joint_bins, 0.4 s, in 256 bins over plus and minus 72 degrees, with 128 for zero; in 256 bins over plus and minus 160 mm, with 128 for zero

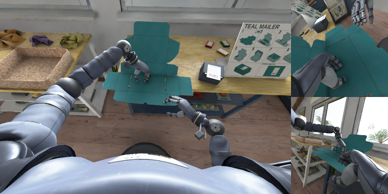R joints -26 13 4 129 79 -50 -37, 364 -101 781, 23 70 -67, 75 32 59, 47, tips 15 16 125, 21 78 125, 4 78 125, -12 78 121, -28 80 109. L joints 60 22 -60 73 81 -78 -40, 562 53 769, -11 11 -99, -12 99 12, 33, tips 15 -22 124, 21 -70 125, 4 -69 124, -12 -72 121, -27 -76 109. Torso joints 593. Base. Head 3 59. Camera 115 3 1289, 52 3 -85, 5 -100 0

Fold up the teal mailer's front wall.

130 127 112 120 130 148 95 124 128 128 128 128 128 128 128 128 128 128 128 128 128 128 128 128 128 128 128 128 128 128 100 128 128 128 128 126 128 128 126 129 128 128 128 128 128 128 127 128 128 128 128 128
